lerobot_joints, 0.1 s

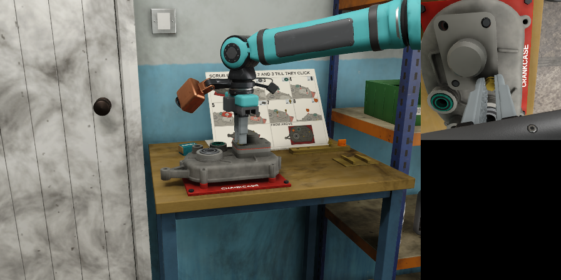R joints -19 6 92 0 82 -56, 683 211 117, 0 0 -100, -97 26 0, 12. Camera -39 819 360, 79 -56 -25, -58 -81 -2
{"j1.pos": -18.7, "j2.pos": 5.7, "j3.pos": 92.5, "j4.pos": 0.2, "j5.pos": 81.6, "j6.pos": -56.2, "grip.pos": 11}

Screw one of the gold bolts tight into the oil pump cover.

{"j1.pos": -18.7, "j2.pos": 5.8, "j3.pos": 92.4, "j4.pos": 0.2, "j5.pos": 81.6, "j6.pos": -15.7, "grip.pos": 0}
